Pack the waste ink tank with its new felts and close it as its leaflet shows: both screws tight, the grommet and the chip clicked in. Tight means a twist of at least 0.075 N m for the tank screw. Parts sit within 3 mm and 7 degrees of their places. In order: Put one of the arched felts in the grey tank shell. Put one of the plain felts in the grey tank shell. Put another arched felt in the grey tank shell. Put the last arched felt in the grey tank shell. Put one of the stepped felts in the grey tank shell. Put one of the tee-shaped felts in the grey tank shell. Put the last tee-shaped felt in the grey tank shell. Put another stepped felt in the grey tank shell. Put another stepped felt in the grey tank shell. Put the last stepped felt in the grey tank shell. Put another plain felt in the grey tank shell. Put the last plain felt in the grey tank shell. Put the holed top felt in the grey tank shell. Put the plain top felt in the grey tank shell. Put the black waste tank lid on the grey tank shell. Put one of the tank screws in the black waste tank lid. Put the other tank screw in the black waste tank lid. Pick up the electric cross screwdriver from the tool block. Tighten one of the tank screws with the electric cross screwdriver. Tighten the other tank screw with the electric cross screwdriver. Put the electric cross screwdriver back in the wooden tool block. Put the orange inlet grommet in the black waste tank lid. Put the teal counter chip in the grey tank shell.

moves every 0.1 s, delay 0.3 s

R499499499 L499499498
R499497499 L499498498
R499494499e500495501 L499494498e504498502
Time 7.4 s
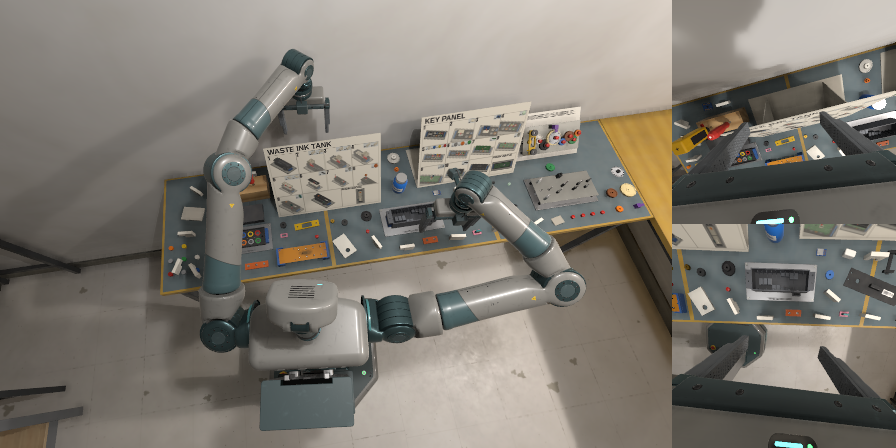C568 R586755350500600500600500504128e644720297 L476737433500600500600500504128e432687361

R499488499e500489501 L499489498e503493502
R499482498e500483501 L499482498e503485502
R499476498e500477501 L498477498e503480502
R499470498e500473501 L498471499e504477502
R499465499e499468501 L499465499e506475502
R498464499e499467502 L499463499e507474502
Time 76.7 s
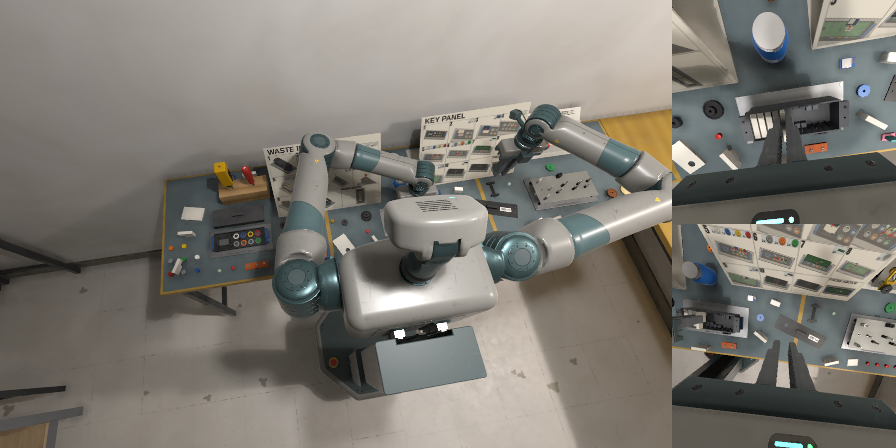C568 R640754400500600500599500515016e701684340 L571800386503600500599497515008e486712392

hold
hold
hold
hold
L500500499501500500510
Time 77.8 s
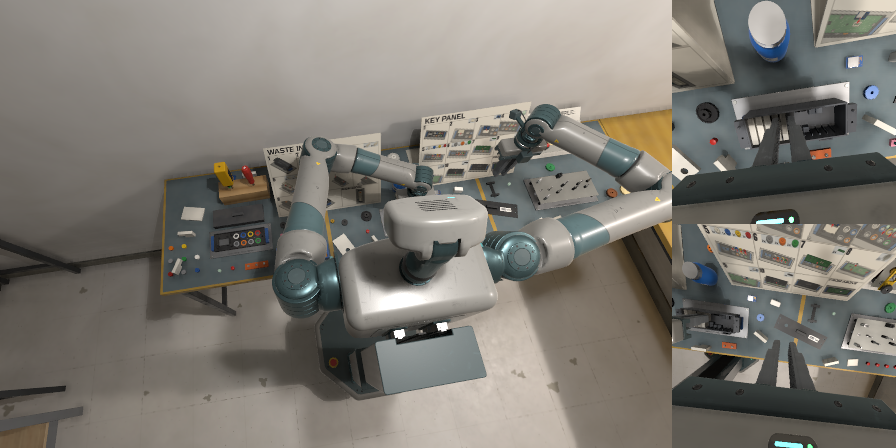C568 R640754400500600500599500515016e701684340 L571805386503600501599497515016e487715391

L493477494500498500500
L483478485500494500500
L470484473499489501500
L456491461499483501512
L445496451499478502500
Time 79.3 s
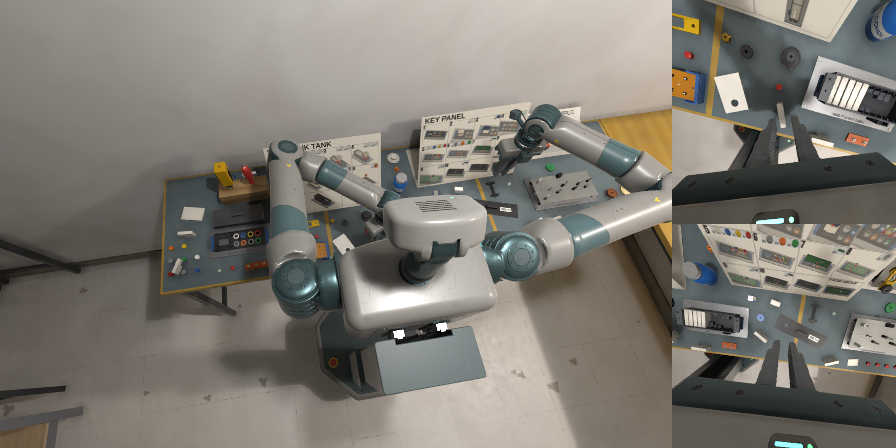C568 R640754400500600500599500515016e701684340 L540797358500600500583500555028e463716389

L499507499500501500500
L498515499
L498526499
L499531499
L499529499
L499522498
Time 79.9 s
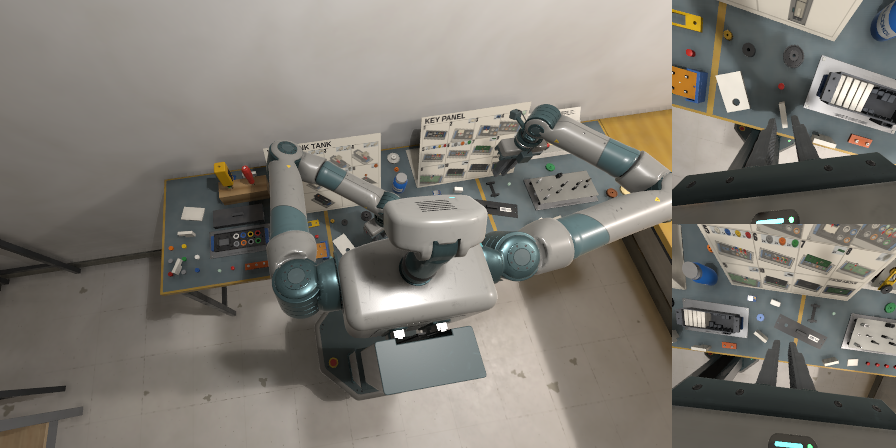C568 R640754400500600500599500515016e701684340 L540798358500600500583500556028e462718389

L499512499
hold
L499501499
hold
L499500499500500500472
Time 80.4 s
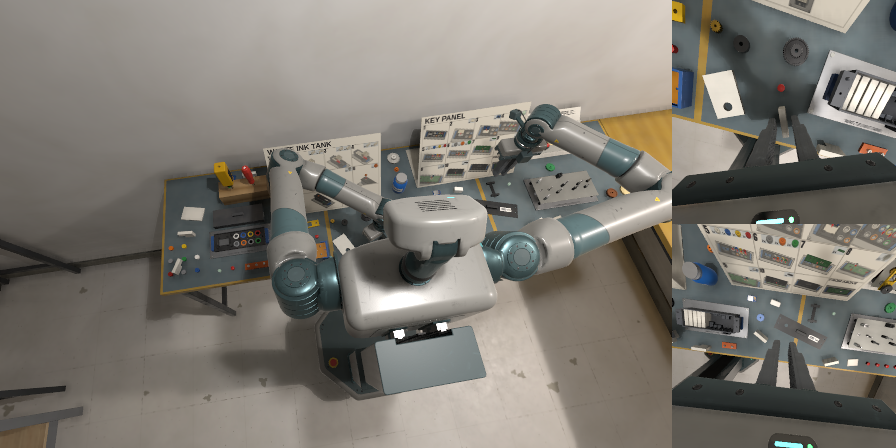C568 R640754400500600500599500515016e701684340 L540809358500600500583500555028e462724387

hold
hold
hold
hold
hold
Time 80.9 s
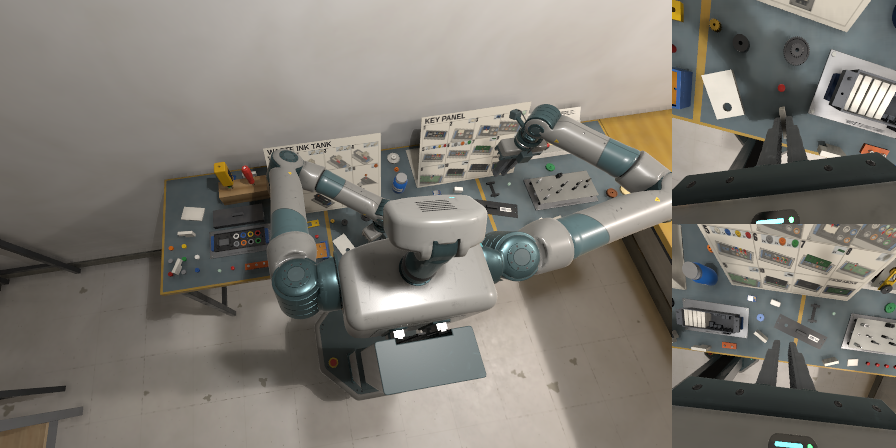C568 R640754400500600500599500515016e701684340 L540809358500600500583501555008e462725386

L500491499
L500482499
L501465500501501500500
L503454502501502500500
L511455508501506501500
L520464514502510502500
L531477521503515502500e536471511
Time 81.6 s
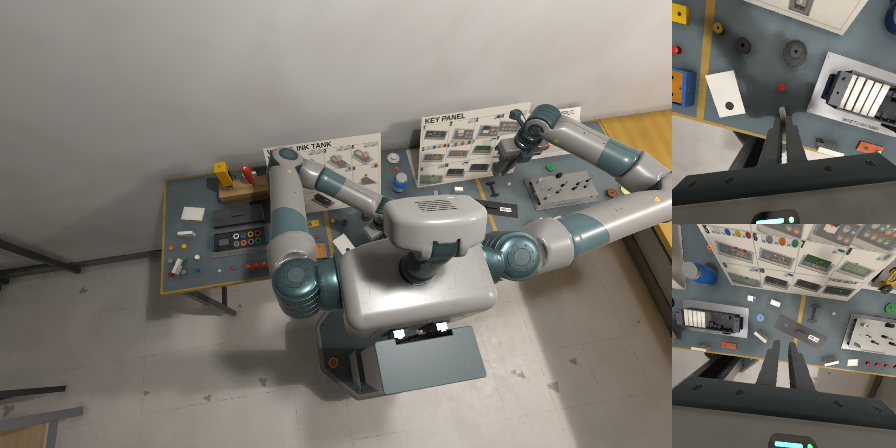C568 R640754400500600500599500515016e701684340 L540805358500600500583500555007e462722387

L538486527505518502500
L540492528505519502500
L538495528505518501500
L537497527505517501500
L537498527505517500500
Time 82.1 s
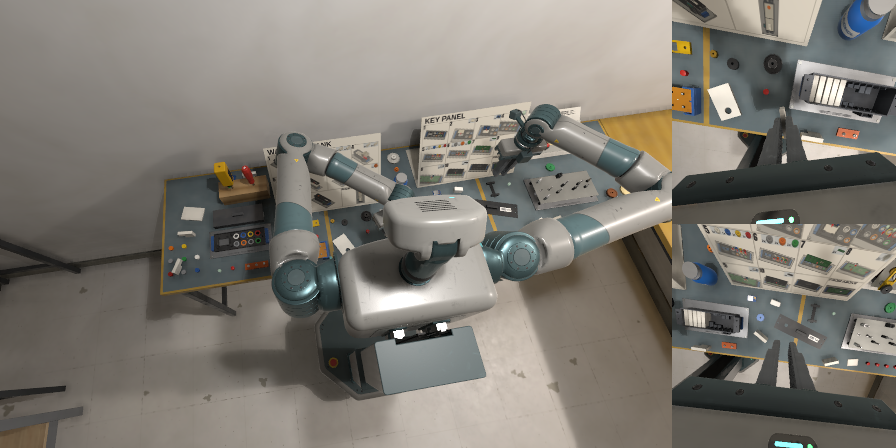C568 R640754400500600500599500515016e701684340 L548791364498600503590501543007e472710392

L536499525505514500500
L534501524504510500500
L533502523
L533502522
L529502519
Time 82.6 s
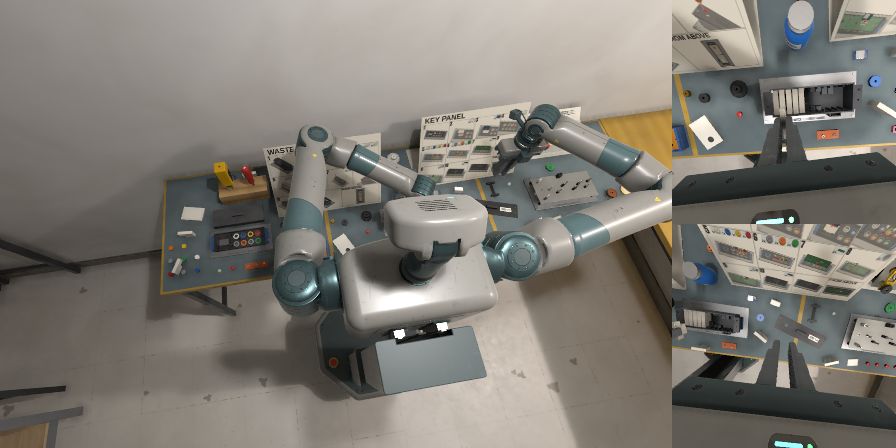C568 R640754400500600500599500515016e701684340 L564790376497599510598501520007e486705393

L524501515
L515501510
hold
L502499501
hold
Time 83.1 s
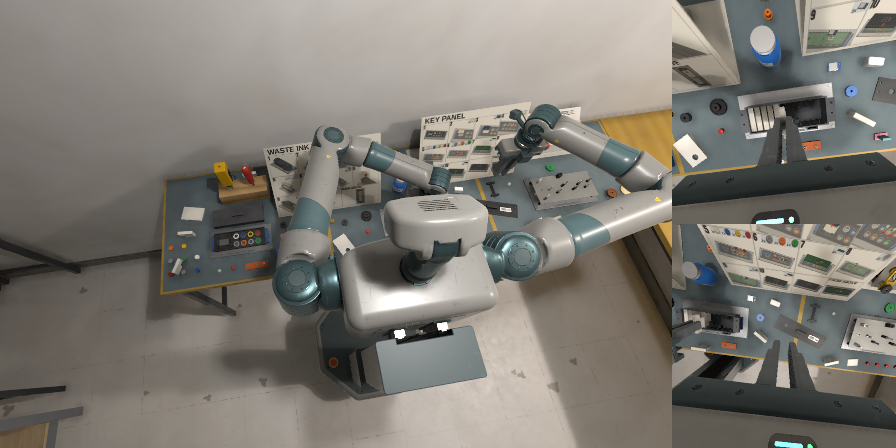C568 R640754400500600500599500515016e701684340 L576792384497599512599501516007e497705392

hold
hold
L500505498
L499511498
L499517497500500501500
L499519497
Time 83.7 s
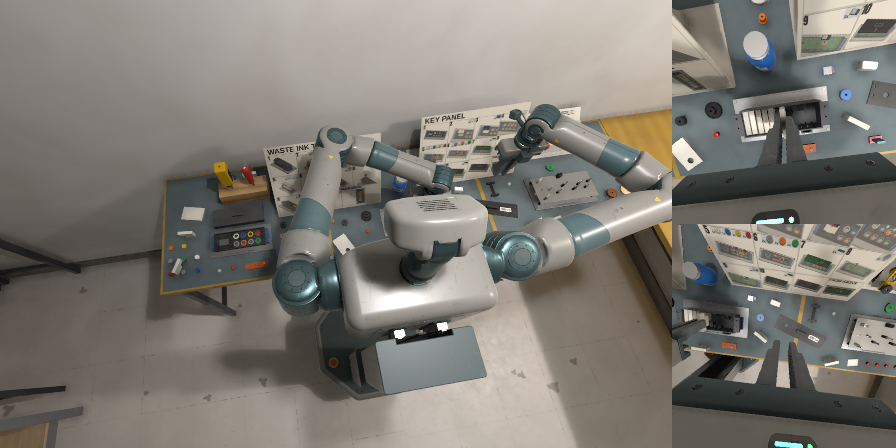C568 R640754400500600500599500515016e701684340 L578792386498599512599500515007e498705392

L500517496
L500515495499500500500
L500512496497500499500
L499510498494500499500
L499509500491500498500
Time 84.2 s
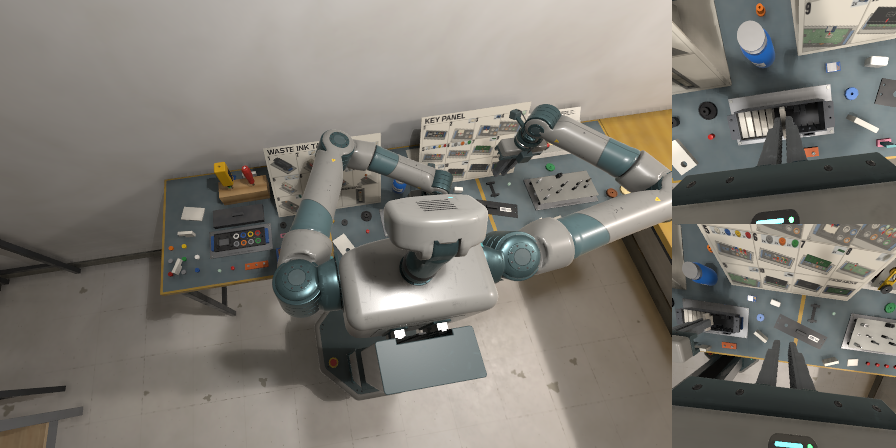C568 R640754400500600500599500515016e701684340 L579798385497599512599501515007e500708391

L499511500490500498500
L499513500
L499514499
L499511499499500500500
hold
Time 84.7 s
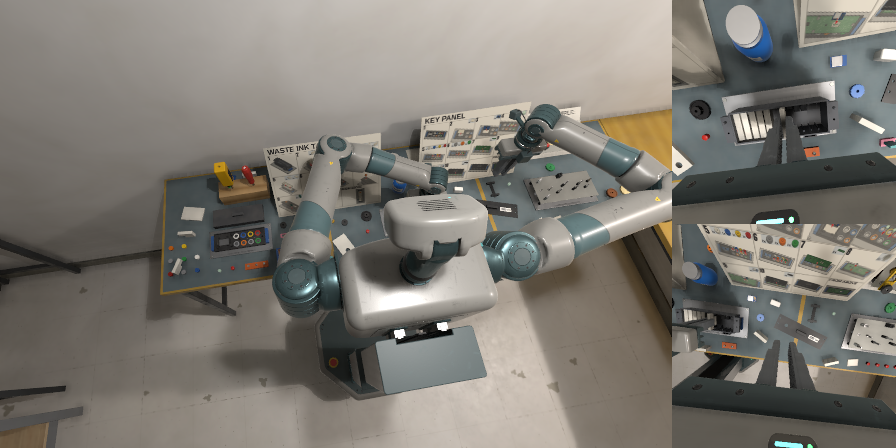C568 R640754400500600500599500515016e701684340 L579803385499600502599501515007e498713390

hold
hold
hold
L499499499500500500510
L499499499500500500509
hold
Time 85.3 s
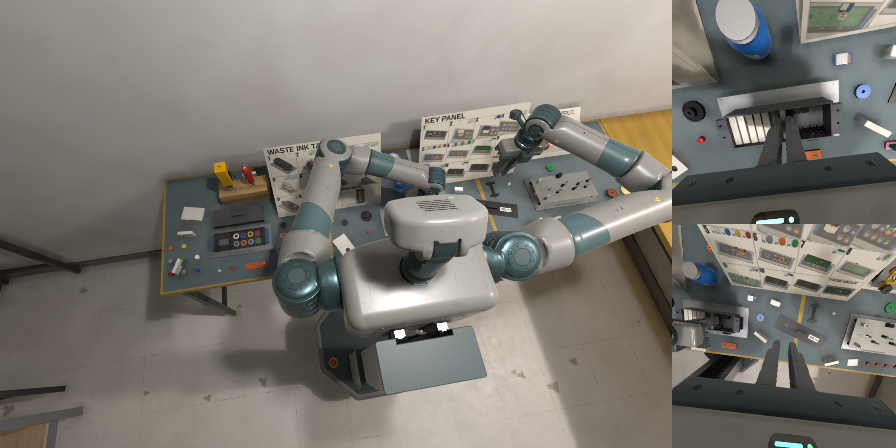C568 R640754400500600500599500515016e701684340 L579807385499600500599501515007e498716390

hold
L499494499
L499486499
L491473499
L475458499
L454452501
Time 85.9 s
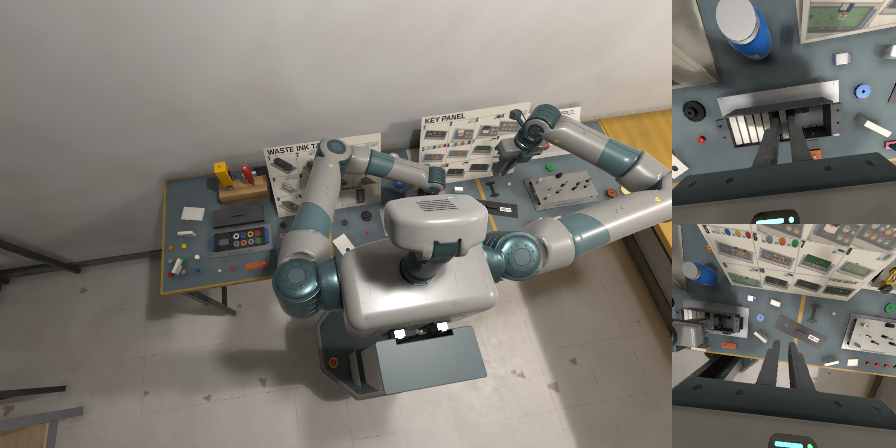C568 R640754400500600500599500515016e701684340 L579806385499600500599501515016e498716390

L435453505
L422461509500500500500
L414466512
L412470513
L411471512500500501500
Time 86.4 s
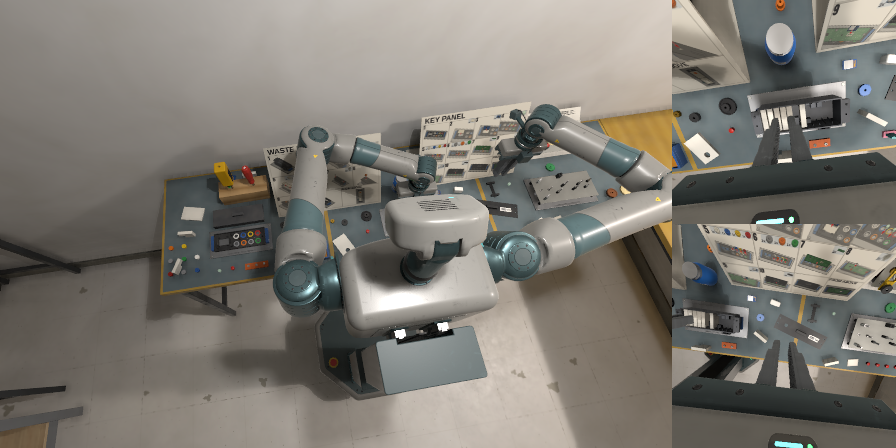C568 R640754400500600500599500515016e701684340 L565791386499600500599501515016e485706393

L411472512501500501500
L410472513
L410473513501499500540
L410472513500499500540
L411473512500499500540e424477456
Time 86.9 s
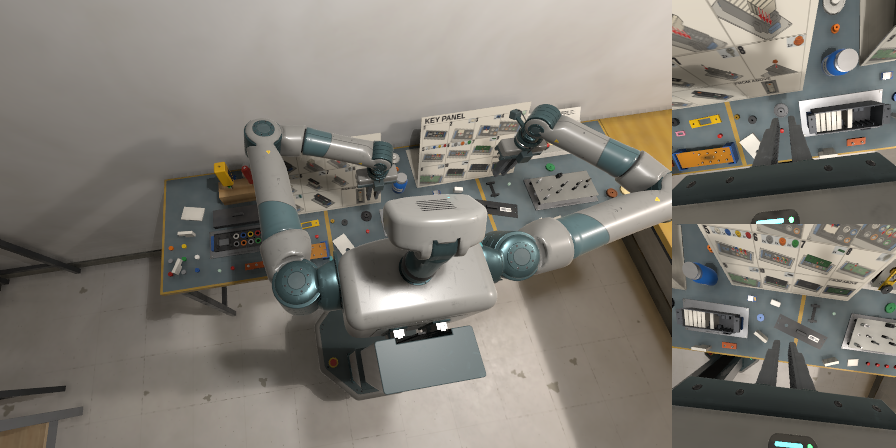C568 R640754400500600500599500515016e701684340 L530779391499600501599500515016e451695390

L411472513500500501523e429475452
L412472512
L412471513501500501500
L411472513
L411472513e451487444
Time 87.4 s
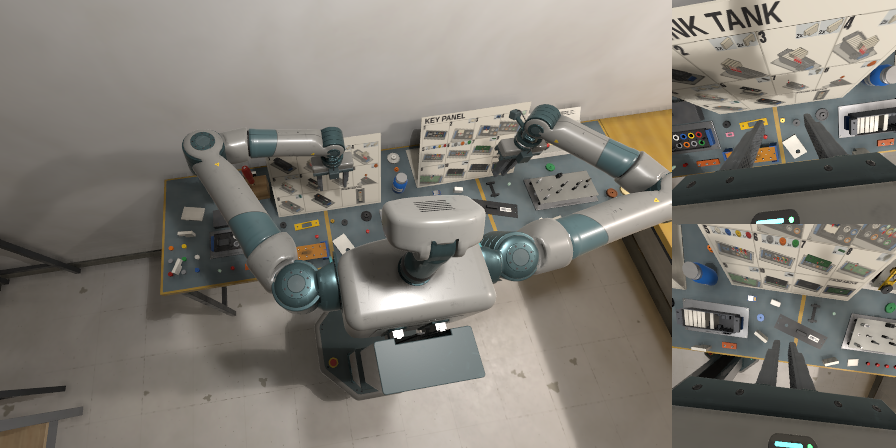C568 R640754400500600500599500515016e701684340 L495768397500600502599500516072e417686374

L411473513e457487445
L411472513
L412474514
L413475518501499501500
L419482524
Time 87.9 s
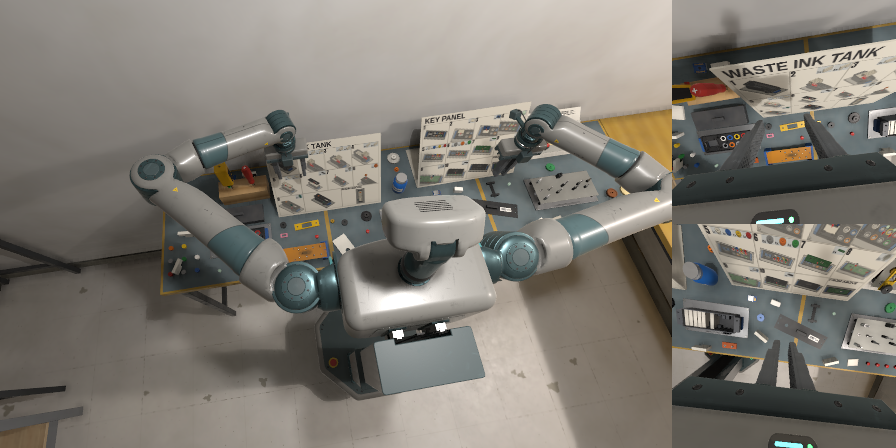C568 R640754400500600500599500515016e701684340 L459757403500600503599500516072e394679351

L429492534
L439502543501500501500e503502506
L448509550e511503521
L456518550
L465531544501500501500
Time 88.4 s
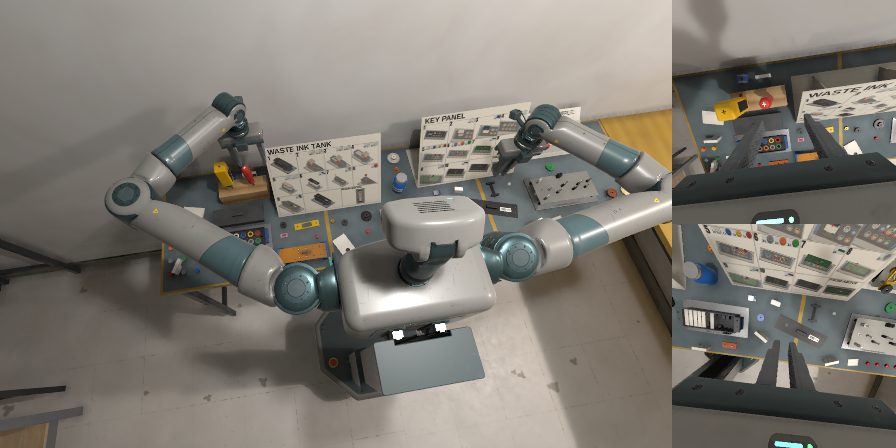C568 R640754400500600500599500515016e701684340 L427750412500600503599500516072e385678336

L476544532
L486555519
L495561509
L499565504
L501565502e508528510
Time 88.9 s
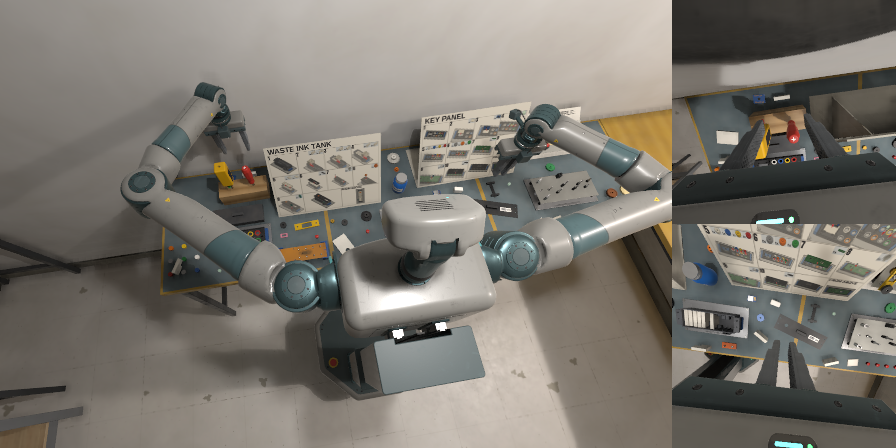C568 R640754400500600500599500515016e701684340 L411760429500600503599499516072e389682344

L500565502
L500558501
L500547501
L500531500
L500516499
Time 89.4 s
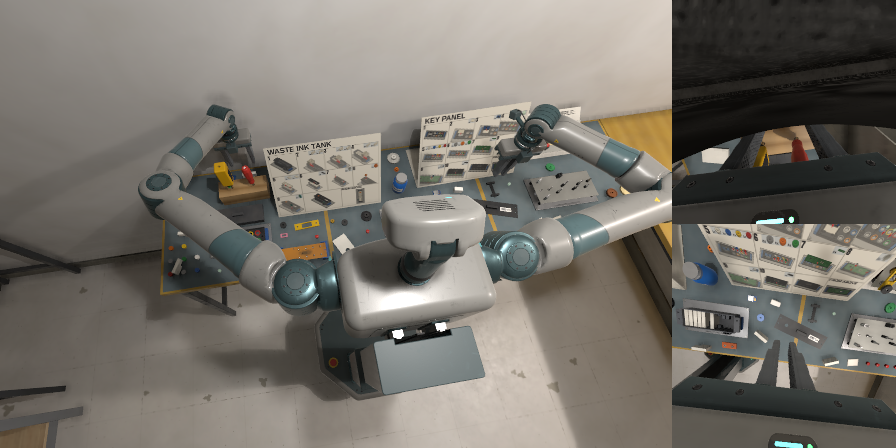C568 R640754400500600500599500515016e701684340 L410786431499600504599500516072e392693348

hold
L500501499
hold
hold
L500507500
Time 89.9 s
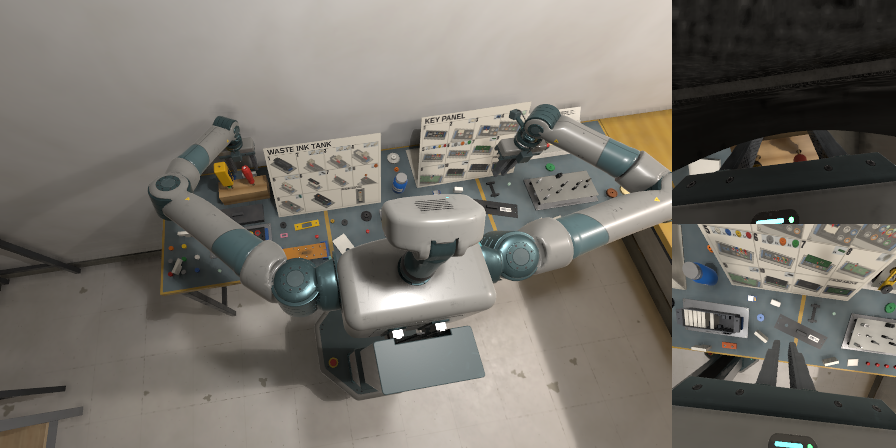C568 R640754400500600500599500515016e701684340 L410796432499600504599500516072e394699350

L500515500
L500526501
L500532501
L499530500
L499522500
L499512499
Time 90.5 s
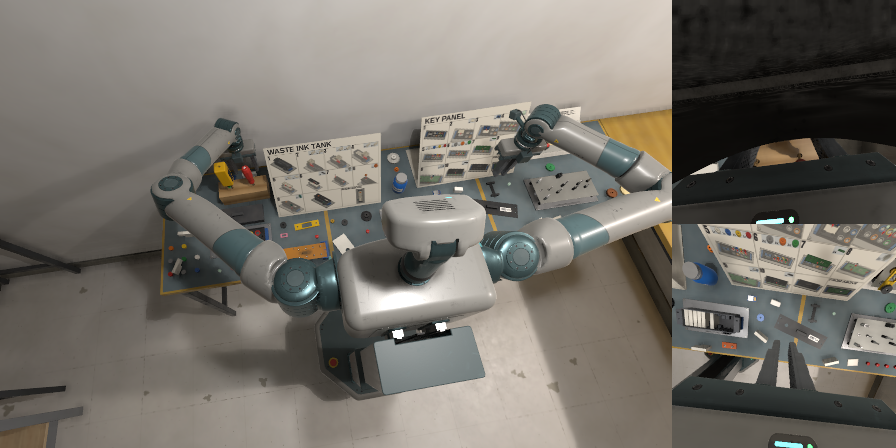C568 R640754400500600500599500515016e701684340 L410800432499600504599500516072e395702351

L500505499
hold
hold
L500499499501500500495
hold
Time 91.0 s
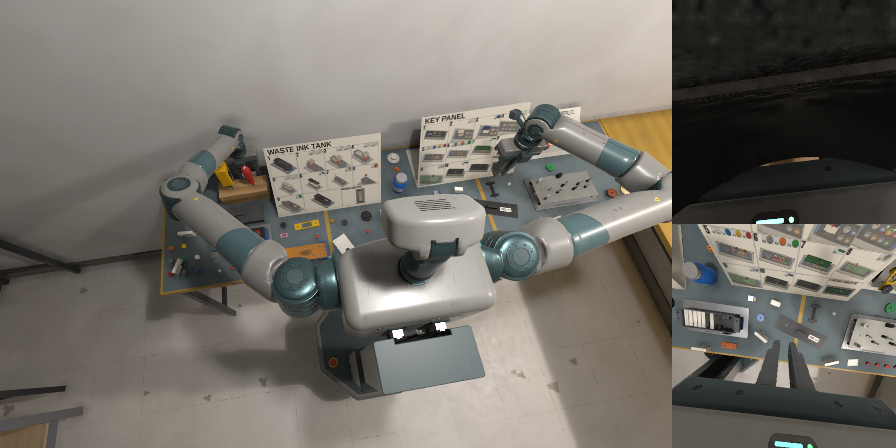C568 R640754400500600500599500515016e701684340 L410809432499600504599500516072e397706353

L500499499500500500495
hold
L500499499500500500495
hold
L500499499500500500495
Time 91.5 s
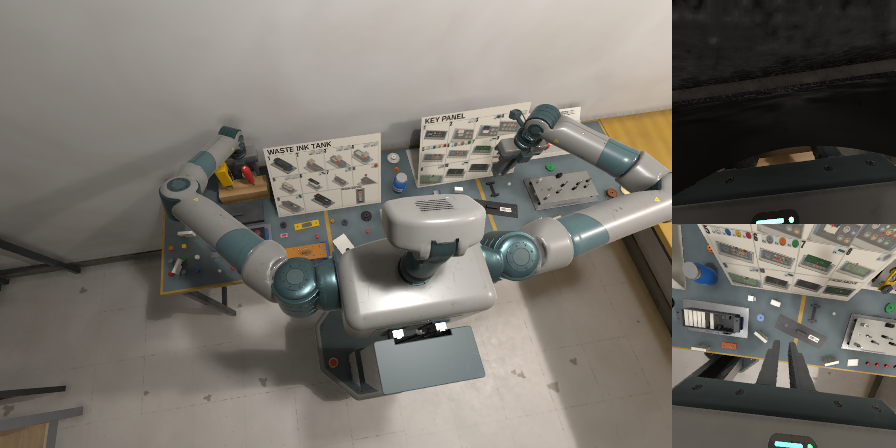C568 R640754400500600500599500515016e701684340 L410809432499600505599500516064e397707352

hold
L500499498500500500495
hold
L499499499500500500495
hold
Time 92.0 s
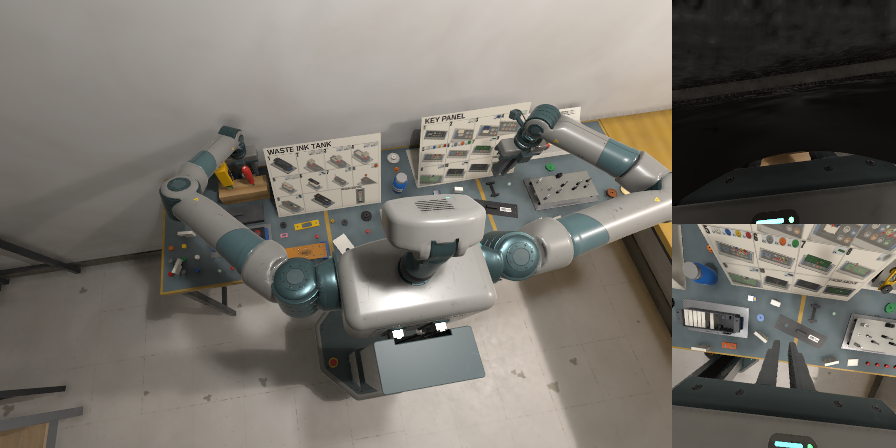C568 R640754400500600500599500515016e701684340 L410809432499600504599500516055e397707353

L500499499500500500495
hold
L500499499501500500495
hold
L500499499500500500495
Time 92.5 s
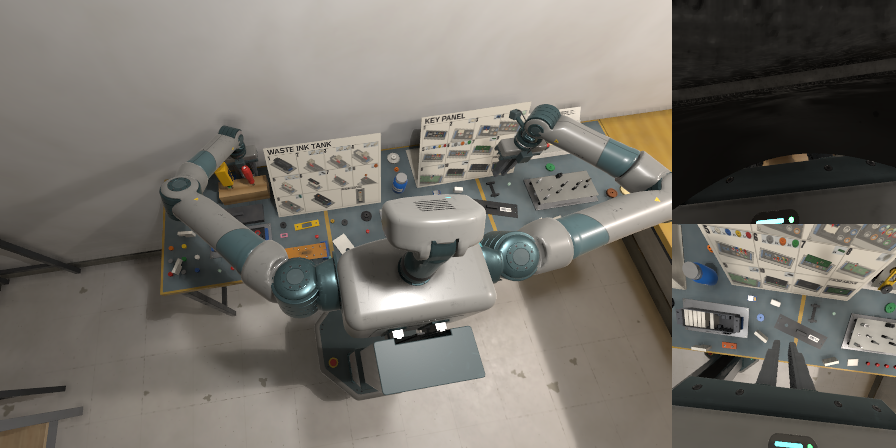C568 R640754400500600500599500515016e701684340 L410809432499600504599500516049e397707353

L500495498500500500505
L500487498500500500505
L500475498500500500505
L500462497500500500505
L500448497500500500505e491472494
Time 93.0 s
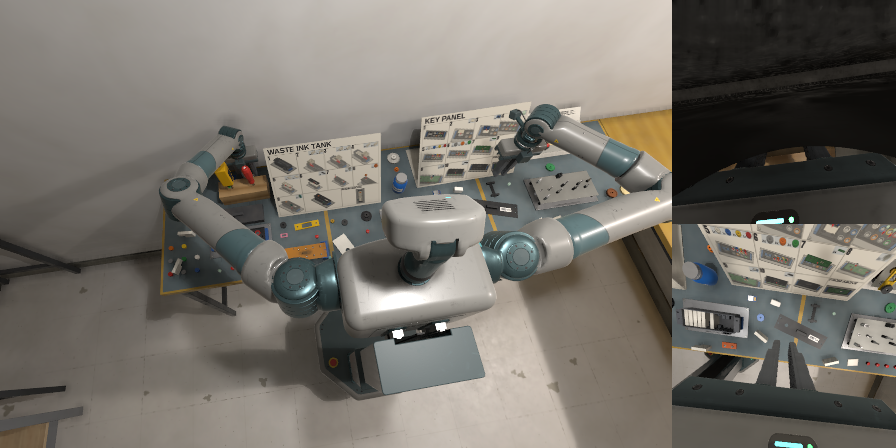C568 R640754400500600500599500515016e701684340 L410809432499600504599500516046e397706352

L500435496500500500505
L501426496
L501422496499500499505
L501421495
L500420495
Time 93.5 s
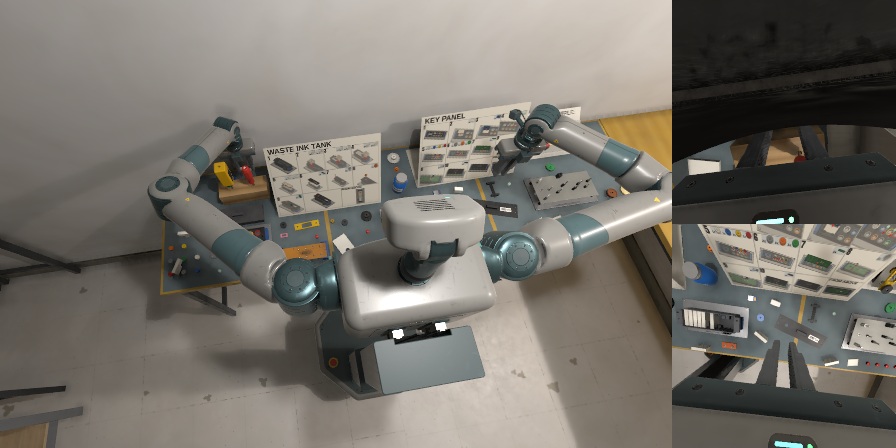C568 R640754400500600500599500515016e701684340 L410794432499600505599500516044e393698349

L502425492499500500505e496467492
L505433487e496469491
L511449473
L520468454
L529484437
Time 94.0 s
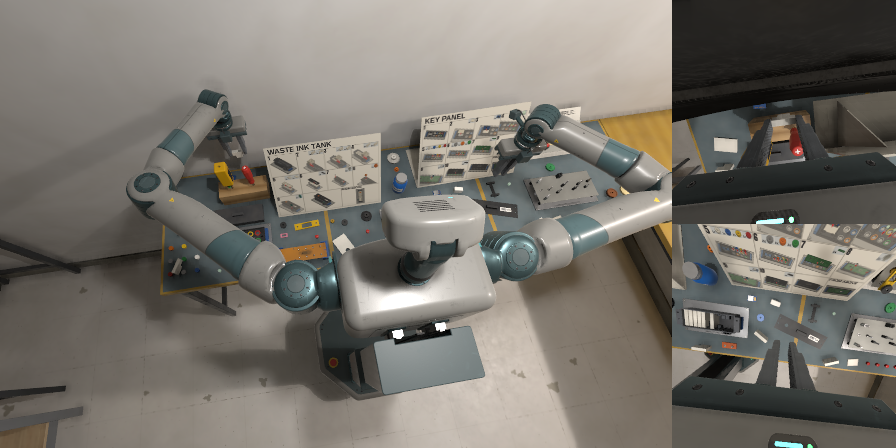C568 R640754400500600500599500515016e701684340 L411763431499600505599500516043e390684345

L536495426
L545504426e483501464
L556512433
L567520444
L575526455
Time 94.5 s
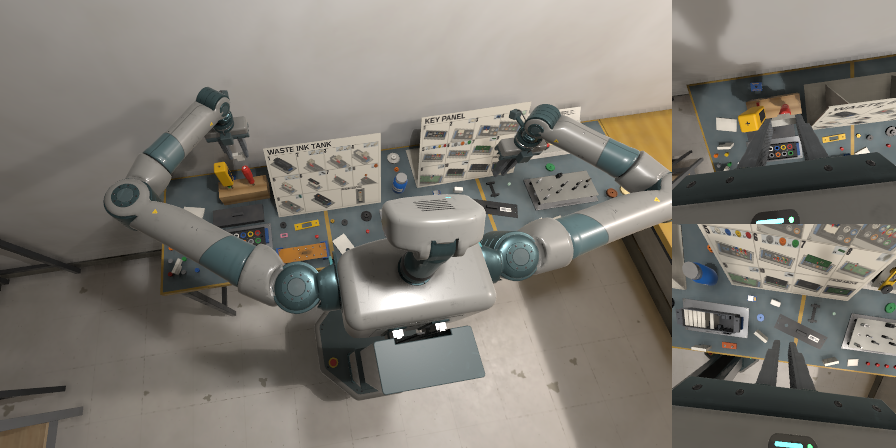C568 R640754400500600500599500515016e701684340 L419749413498600505599501516043e384678332

L580529463
L582530466e521509545
L582531466e527510552
L582531466e534514558
L582531466e542519563
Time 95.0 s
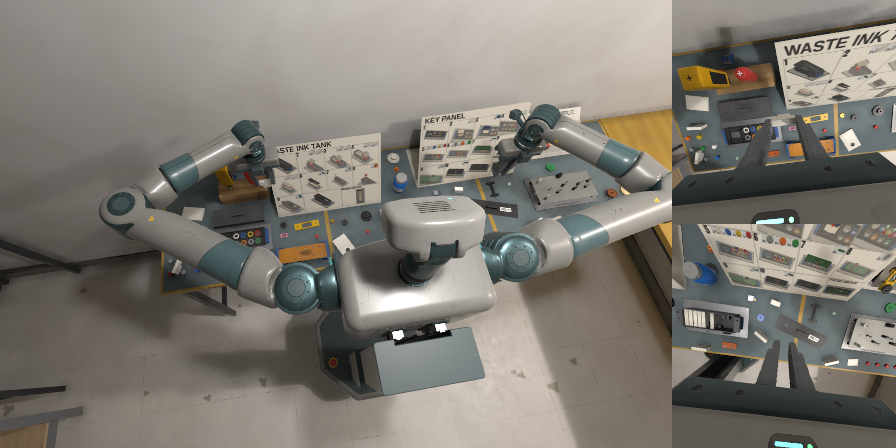C568 R640754400500600500599500515016e701684340 L444757392498600505599501516043e383680332

L581531467e551523567
L581530467500501499500
L580530467
L580530466
L580530466
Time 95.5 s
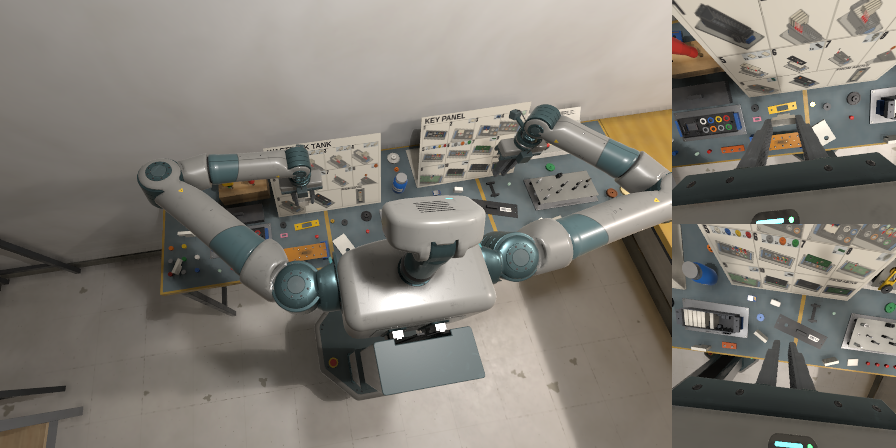C568 R640754400500600500599500515016e701684340 L477769379498600505599501516043e397686355

L580530466
L580530467e594543540
L578529468e594541531
L575527469
L564524473
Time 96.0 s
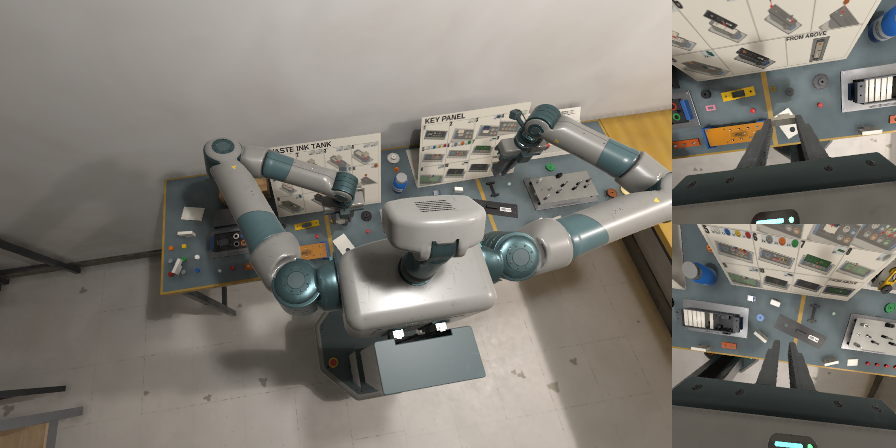C568 R640754400500600500599500515016e701684340 L509782367498600504599501516043e428701380

L548517479
L530511487
L514505493
hold
hold
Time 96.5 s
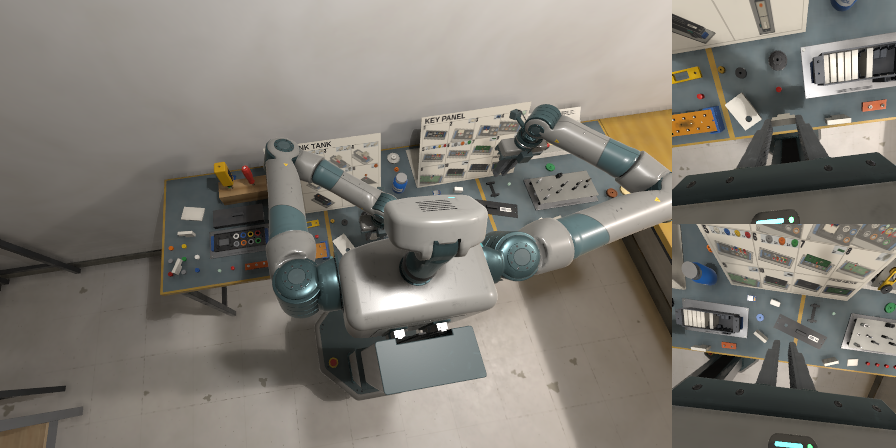C568 R640754400500600500599500515016e701684340 L538792356498600504599501516043e463716390

hold
hold
L500506499
L499514499
L499525499
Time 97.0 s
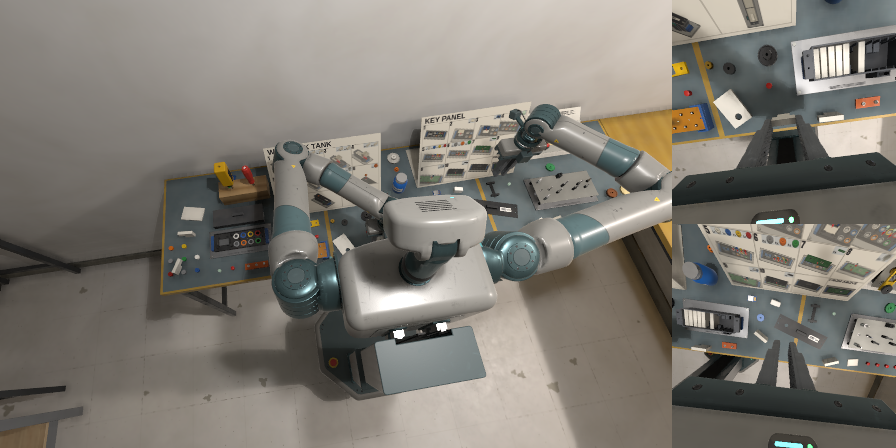C568 R640754400500600500599500515016e701684340 L541794355499600504599500516043e467718390

L498532499
L499532499
L499528499
L499520499
L499514499
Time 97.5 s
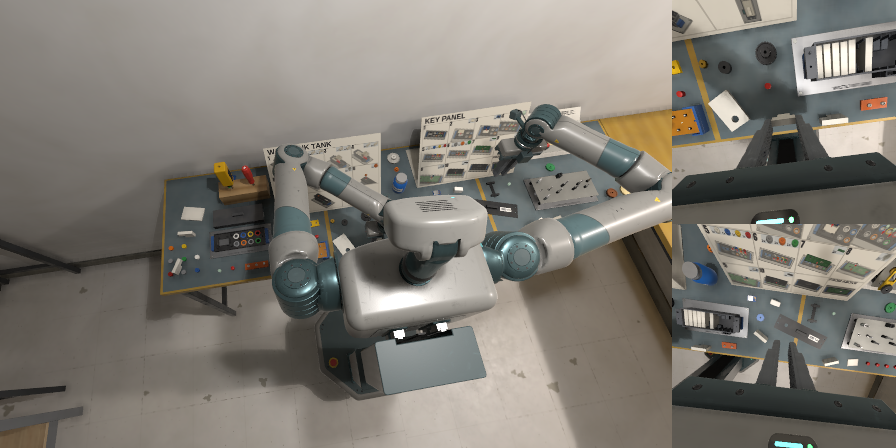C568 R640754400500600500599500515016e701684340 L541800355499600504599500516043e466722388

hold
hold
hold
hold
L499500499500500500527
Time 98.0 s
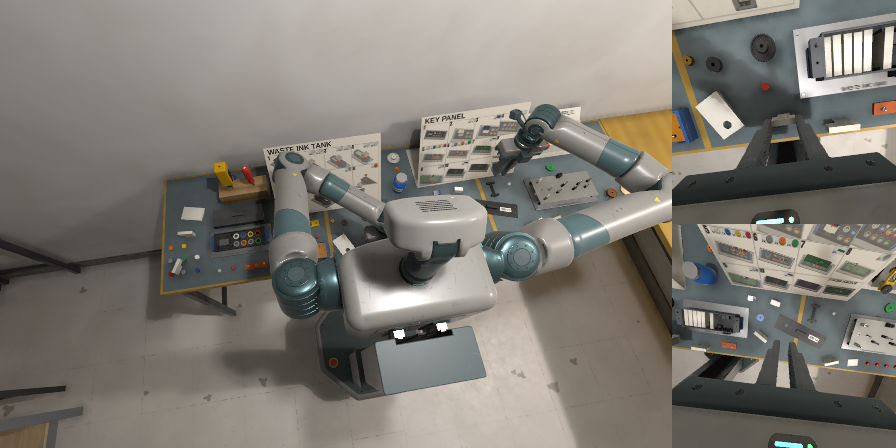C568 R640754400500600500599500515016e701684340 L541809355499600504599500516043e466727386

hold
hold
hold
L499498498
L500491498
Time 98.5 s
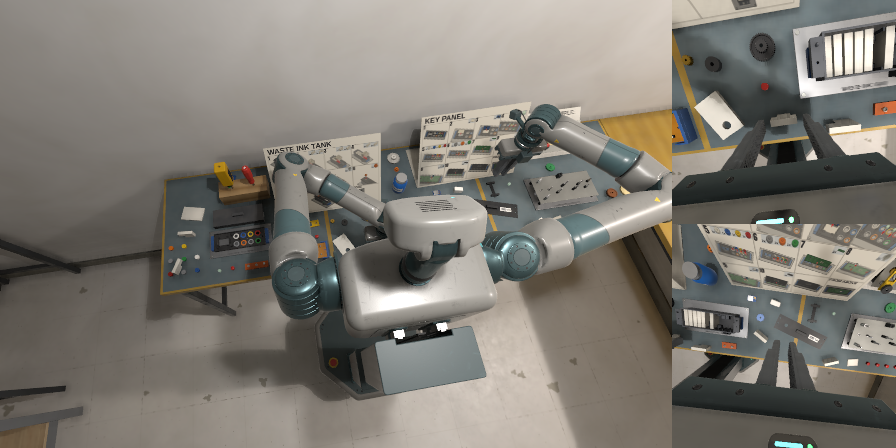C568 R640754400500600500599500515016e701684340 L541809355499600504599500516070e466727386

L500482498500499500500
L500471498500491500500
L499465499500481500500
L499470500499467500500
L498480500499456499500
L498490500499451499500
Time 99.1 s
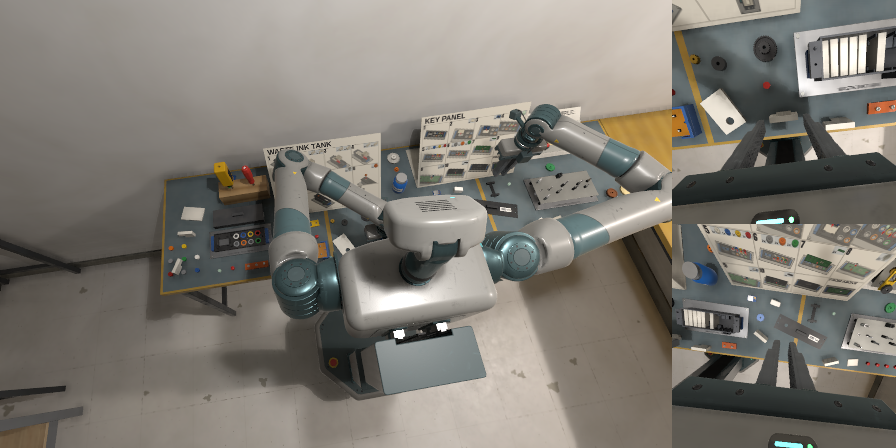C568 R640754400500600500599500515016e701684340 L541804355499600504598500520070e466725387

L498495500499451499500
L499497500499457499500
L499499500499462499500
L500499500500461499500
L499499500500456499500e495518490
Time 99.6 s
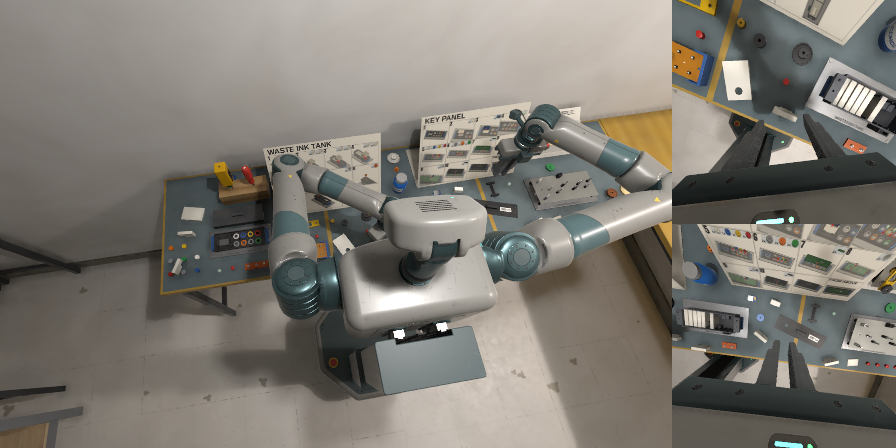C568 R640754400500600500599500515016e701684340 L541797355498600502570500571070e464729385

L499499500500451499500e496507495
L499499500500451499495
L499499501500460499500e497504497
L500499500500471499495
L499499500501484499500
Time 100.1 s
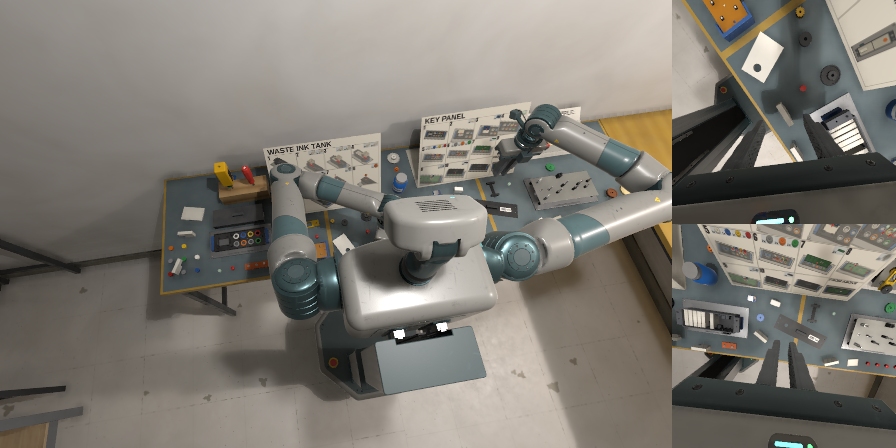C568 R640754400500600500599500515016e701684340 L541797355499600500518500598070e462736382

L499500499501492500495
L499500499
L499500499500500500495
L500499499
L499499499500500500495
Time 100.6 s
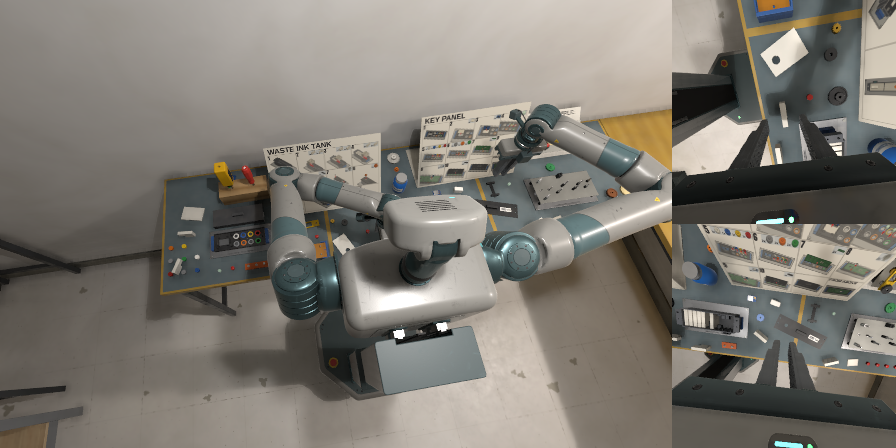C568 R640754400500600500599500515016e701684340 L541796356500600500485500599056e460738380

L499499499500500500500
L499499499500500500495
hold
L499499499500500500495
hold
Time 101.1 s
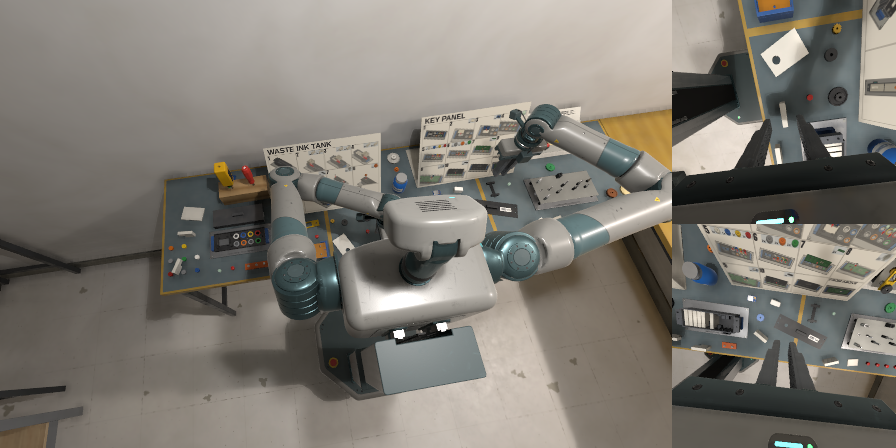C568 R640754400500600500599500515016e701684340 L541797356500600500484500599041e461738380

L499499499500500500495
hold
L500501499500500500497
L500507499
L500515498
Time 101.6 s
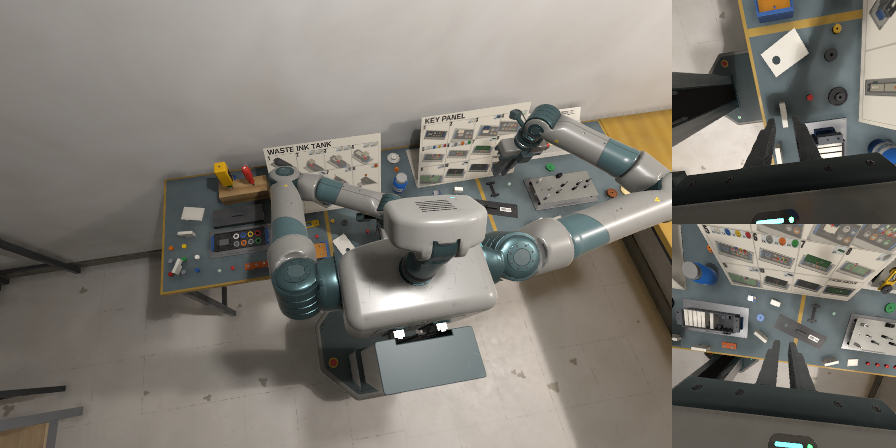C568 R640754400500600500599500515016e701684340 L541796356500600500485500599031e461738380

L500525498
L499531498
L499529499501500499500
L499522499
L499512499
